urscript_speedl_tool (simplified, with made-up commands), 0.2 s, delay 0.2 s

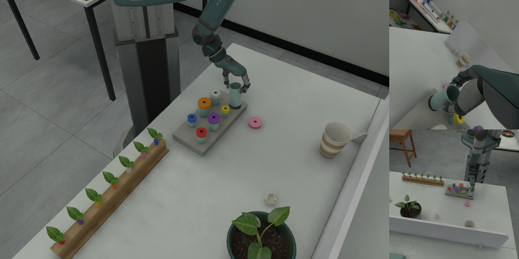R 153 817 901, 9 100 -4, 87 -10 -47, 40, tips 15 19 124, 24 74 125, 7 74 125. Base. Camera 938, 0 76 65, 100 0 0

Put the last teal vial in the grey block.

speedl(in_tool([-0.002, 0.006, 0.031, 0.00, 0.00, 0.00]), a=5)
rq_move(189)
set_thumb([0.000, 0.000, 0.000])
set_index([0.000, 0.000, 0.000])
set_middle([0.000, 0.000, 0.000])
set_base([0.000, 0.000, 0.00])
